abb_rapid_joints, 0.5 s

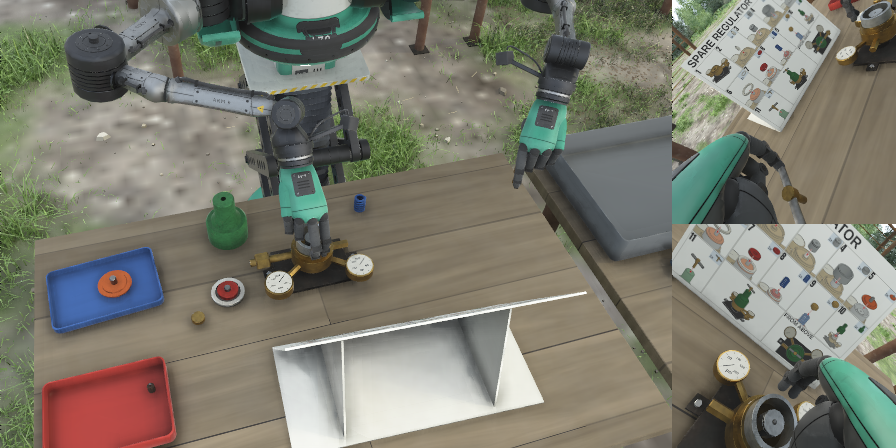R joints 105 50 -98 115 58 -72 73, 529 -125 104, -1 0 -100, 100 -1 -1, 68, tips 15 5 125, 24 87 126, 6 87 125, -10 40 66, -22 39 60. L joints 74 78 -58 110 91 -63 -5, 505 288 142, -1 0 -100, -82 58 1, 43, tips 15 -8 125, 15 -85 125, 6 -45 63, -10 -43 56, -22 -42 51. Torso joints 228. Base. Camera 1217 -322 982, -61 21 -76, 29 96 4
T_ROB_R: MoveAbsJ [104.9,49.6,-98.1,115.3,57.7,-71.9,72.8], vmax, fine, tool0;
T_ROB_R: g_MoveTo 67.6;
T_ROB_R: Set_thumb [14.9,4.7,124.6];
T_ROB_R: Set_index [24.1,87.2,125.5];
T_ROB_R: Set_middle [6.1,87.3,125.5];
T_ROB_R: Set_ring [-10.0,40.5,66.0];
T_ROB_R: Set_little [-21.7,38.7,59.8];
T_ROB_L: MoveAbsJ [73.9,77.8,-57.6,110.3,91.3,-63.2,-4.6], vmax, fine, tool0;
T_ROB_L: g_MoveTo 42.6;
T_ROB_L: Set_thumb [15.3,-7.6,124.7];
T_ROB_L: Set_index [14.9,-85.5,125.3];
T_ROB_L: Set_middle [6.1,-44.8,62.9];
T_ROB_L: Set_ring [-10.4,-43.4,55.7];
T_ROB_L: Set_little [-21.9,-41.6,51.1];
Set_torso [227.6];
Set_base [0.0,0.0,0.0];

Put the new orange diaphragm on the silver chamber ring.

T_ROB_R: MoveAbsJ [106.0,69.3,-94.3,120.1,65.3,-67.2,53.2], vmax, fine, tool0;
T_ROB_R: g_MoveTo 27.4;
T_ROB_R: Set_thumb [14.9,24.3,124.6];
T_ROB_R: Set_index [24.2,64.5,125.6];
T_ROB_R: Set_middle [6.1,64.7,125.5];
T_ROB_R: Set_ring [-10.0,40.5,66.1];
T_ROB_R: Set_little [-21.5,38.6,59.8];
T_ROB_L: MoveAbsJ [73.9,77.9,-57.6,110.2,91.4,-63.2,-4.7], vmax, fine, tool0;
T_ROB_L: g_MoveTo 27.5;
T_ROB_L: Set_thumb [16.0,-20.6,124.4];
T_ROB_L: Set_index [16.4,-73.0,125.4];
T_ROB_L: Set_middle [6.1,-44.9,62.8];
T_ROB_L: Set_ring [-10.6,-43.7,55.4];
T_ROB_L: Set_little [-21.2,-40.9,51.3];
Set_base [0.2,0.0,0.0];
